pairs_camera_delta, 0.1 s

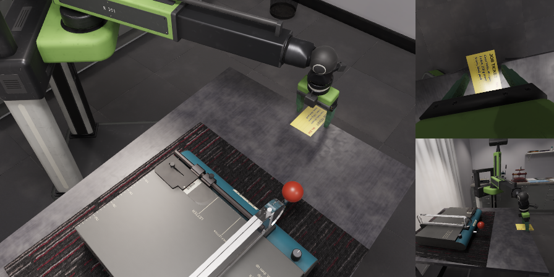R 337 -74 1211, 14 51 85, 75 51 -42, 89. Camera 909, -1 -63 -77

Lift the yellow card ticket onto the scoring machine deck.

position x=+2 y=-11 z=-10 rotation rx=+8.1 ry=+6.1 rz=-4.4
